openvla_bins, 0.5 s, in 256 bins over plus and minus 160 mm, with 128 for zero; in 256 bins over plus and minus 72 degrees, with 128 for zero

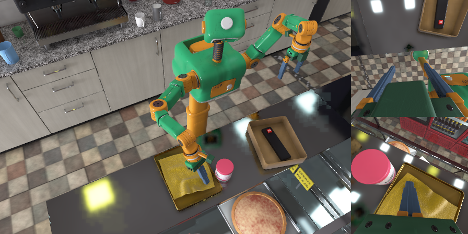R 123 255 1073, 37 78 50, -68 60 -43, 0. L 499 -194 1181, 3 60 80, -90 36 -24, 80. Camera 2183, -3 -60 -80

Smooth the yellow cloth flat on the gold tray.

150 133 123 128 128 128 0 128 128 128 128 128 128 255
